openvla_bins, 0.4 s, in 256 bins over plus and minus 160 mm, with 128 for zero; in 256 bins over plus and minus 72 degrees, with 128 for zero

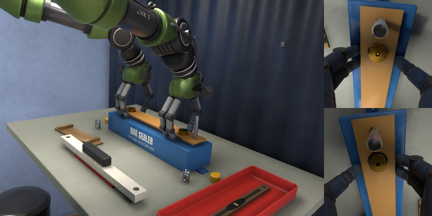R 47 56 697, -11 96 24, -75 8 -65, 51, tips 0 -33 145, 12 34 146, -12 34 146. L -85 8 839, -10 97 24, 75 -8 66, 51, tips 0 33 145, 12 -35 147, -12 -35 147. Base. Camera 313, 7 -96 -26

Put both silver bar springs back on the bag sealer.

132 90 109 128 130 129 116 128 126 128 128 129 128 128 128 128 123 87 119 128 126 128 118 128 130 128 128 128 128 128 128 128 128 128 128
